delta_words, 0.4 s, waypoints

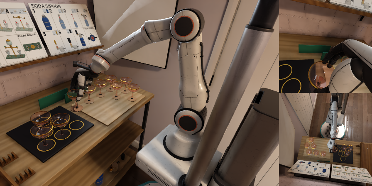R -300 525 842, -29 94 -17, -50 0 87, 78, tips 21 14 176, 34 114 178, 9 112 178, -15 61 79, -31 60 72. Base. Camera 699, 6 50 87, 99 -11 0

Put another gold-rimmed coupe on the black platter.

R left 46 down 2 near 34 ccw 25 close 15t501514499i499493499m500493498r500500500l501500500
